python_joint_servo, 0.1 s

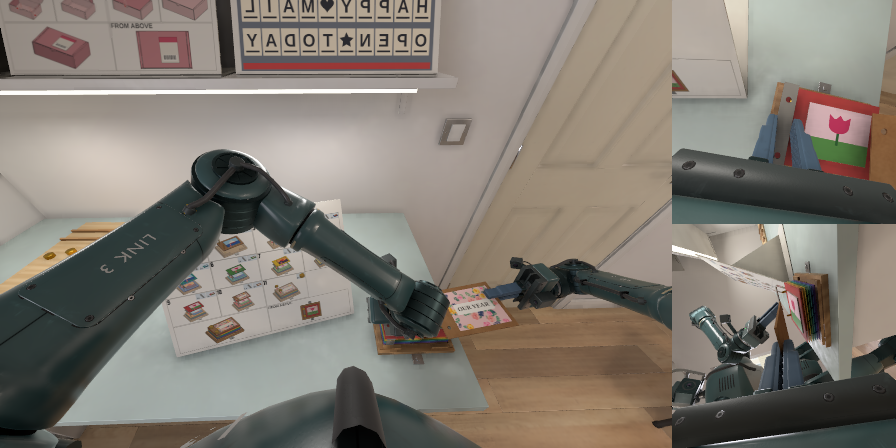R joints 69 50 -116 41 3 105 -42, 438 -331 100, -19 97 -15, 2 -15 -99, 2. L joints 95 -11 -118 98 -116 76 123, 396 -90 82, 49 6 -87, 11 -99 -1, 18. Torso joints 437. Base. Head 4 39. Camera 115 6 556, 78 5 -63, 7 -100 0
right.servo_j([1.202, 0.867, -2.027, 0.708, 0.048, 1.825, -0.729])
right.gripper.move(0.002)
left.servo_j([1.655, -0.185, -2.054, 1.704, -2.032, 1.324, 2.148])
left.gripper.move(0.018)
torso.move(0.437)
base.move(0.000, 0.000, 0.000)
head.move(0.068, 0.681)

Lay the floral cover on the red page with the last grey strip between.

right.gripper.move(0.000)
left.servo_j([1.634, -0.204, -2.065, 1.664, -2.042, 1.313, 2.137])
left.gripper.move(0.009)
head.move(0.068, 0.678)
